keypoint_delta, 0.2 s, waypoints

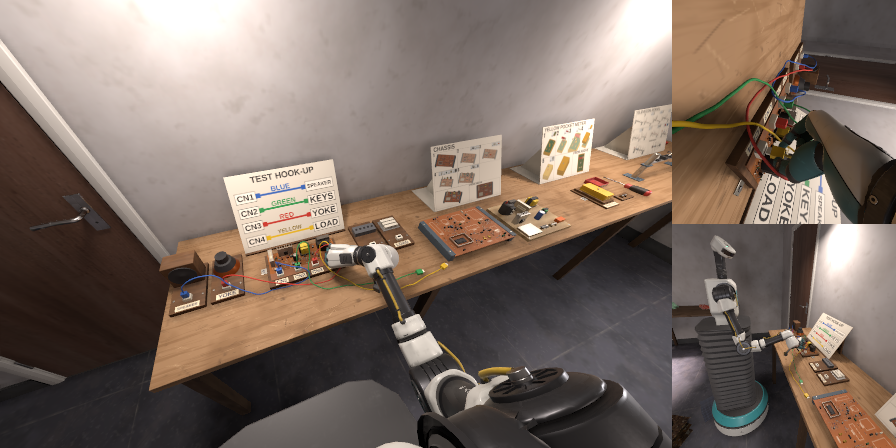R -13 632 518, -29 56 77, -94 -4 -33, 4, tips 14 33 124, 16 61 126, 7 45 63, -10 43 56, -22 42 51. Base. Head -20 42. Camera 694, 0 68 73, 100 0 0

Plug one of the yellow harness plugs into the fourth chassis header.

R499502500498500498506500502t502514495i503483494m500500500r501499500l500500500 B500500500
